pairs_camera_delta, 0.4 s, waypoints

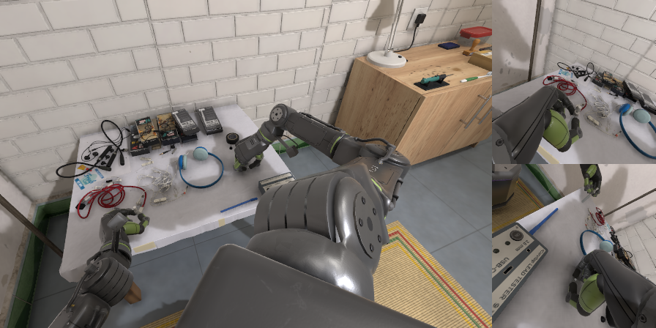R 3 17 816, -7 56 82, -93 27 -26, 2, tips 18 33 106, 19 57 108, 6 44 73, -10 40 65, -21 39 59. L -276 130 632, 31 -16 94, 92 30 -25, 1, tips 18 -34 107, 19 -56 108, 6 -45 63, -10 -43 56, -22 -42 51. Camera 584, 0 -71 -70

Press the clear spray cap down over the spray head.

R: position x=-1 y=+2 z=+1 grip=-2 thumb thumb_x=+1 thumb_y=+3 thumb_z=-1 index index_x=+1 index_y=-5 index_z=-2 middle middle_x=+0 middle_y=+0 middle_z=-4 ring ring_x=+0 ring_y=+0 ring_z=-4 little little_x=+1 little_y=+1 little_z=-4 | L: position x=+0 y=+0 z=+0 grip=-1 thumb thumb_x=+1 thumb_y=-10 thumb_z=-5 index index_x=+2 index_y=+9 index_z=-5 middle middle_x=+0 middle_y=+0 middle_z=+0 ring ring_x=+0 ring_y=+0 ring_z=+0 little little_x=+0 little_y=+0 little_z=+0
